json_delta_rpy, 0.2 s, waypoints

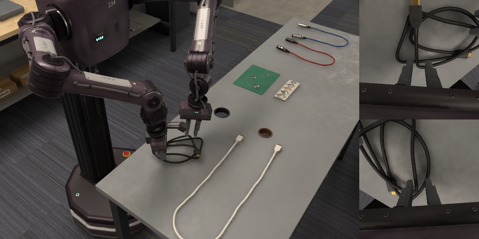R 483 -116 35, 3 16 -99, 61 -79 -11, 22. L 503 22 45, -3 -19 -98, -72 -68 15, 22. Base. Camera 1049 -759 956, -46 59 -66, 79 61 0

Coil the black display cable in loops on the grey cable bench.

{"right": {"position": {"x": -0.5, "y": -3.7, "z": 28.7}, "rotation": {"roll": 0.2, "pitch": -0.2, "yaw": 0.1}}, "left": {"position": {"x": 1.1, "y": 4.5, "z": 28.8}, "rotation": {"roll": 0.1, "pitch": -0.1, "yaw": -0.7}}, "base": {"forward": 0.6, "left": -0.3, "turn_left": 0.0}}
